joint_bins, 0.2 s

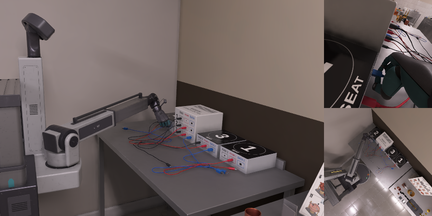R joints -34 95 319 -38 -97 128, 799 351 30, 37 9 -93, 1 -100 -9, 0, tips 15 35 104, 19 60 103, 7 32 70, -8 28 64, -17 31 56. Torso joints 452. Base. Camera -96 -1541 683, 40 89 -24, 92 -40 3

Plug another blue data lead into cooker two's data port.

128 128 128 128 128 128 1 128 128 128 128 128 128 128 128 128 128 128 128 128 128 128 128 128 128 128
